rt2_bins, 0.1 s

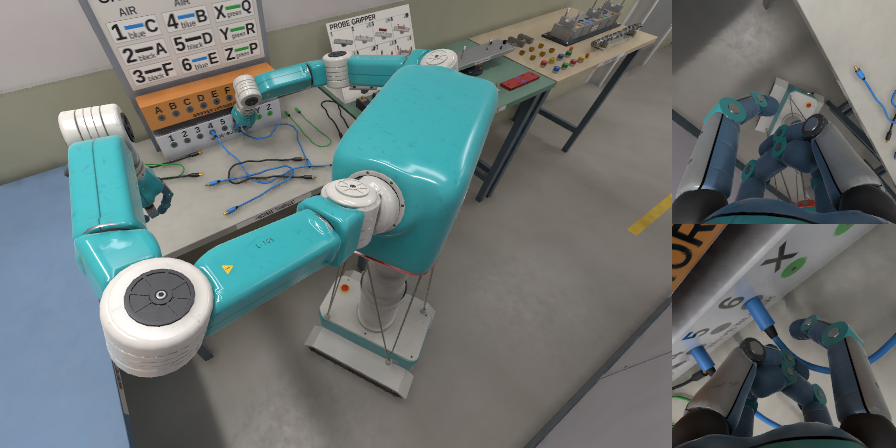R 647 -132 905, 45 -20 -87, -80 34 -50, 0, tips 0 16 98, 15 0 123, 0 -16 74, -15 0 123. L 406 398 1115, 19 -8 -98, 92 -33 20, 0, tips 0 -16 98, 15 0 123, 0 16 74, -15 0 123. Base. Camera -92 602 1597, 27 -56 -78, -89 -46 1

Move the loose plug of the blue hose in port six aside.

0 121 127 129 129 128 151 255 128 128 128 128 128 128 128 128 128 128 128 128 128 128 128 128 128 128 255 128 128 128 128 128 128 128 128 128 128 128 128 128 128 128
